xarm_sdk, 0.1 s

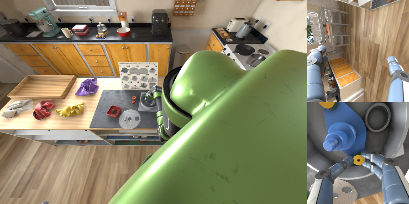R 432 -494 72, -2 0 -100, -97 -23 2, 15, tips 0 -17 145, 12 15 146, -12 16 146. L 408 408 267, 71 41 -57, -49 -28 -82, 126, tips 0 75 145, 12 -74 147, -12 -74 147. Base. Head -54 56. Camera 74 -58 922, 33 -45 -83, -81 -59 0
right.set_servo_cartesian([431.5, -493.5, 71.6, 179.0, 0.4, -76.5])
right.set_gripper_position(101)
right.move_thumb(0.0, -16.7, 144.8)
right.move_index(11.5, 14.8, 146.4)
right.move_middle(-11.5, 15.9, 146.2)
left.set_servo_cartesian([407.8, 407.8, 266.6, -124.7, 0.1, -60.0])
left.set_gripper_position(850)
left.move_thumb(0.0, 75.2, 145.4)
left.move_index(11.5, -74.1, 146.5)
left.move_middle(-11.5, -74.1, 146.5)
base.move(0.0, 0.0, 0.0)
head.move(-53.8, 55.8)

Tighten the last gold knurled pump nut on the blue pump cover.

right.set_servo_cartesian([433.3, -494.9, 72.8, 179.9, 0.0, -111.0])
right.set_gripper_position(0)
right.move_thumb(0.0, -7.9, 141.9)
right.move_index(11.5, 7.2, 143.7)
right.move_middle(-11.5, 8.5, 143.6)
left.set_servo_cartesian([408.0, 407.8, 266.5, -124.8, 0.1, -60.0])
base.move(0.1, 0.0, 0.0)
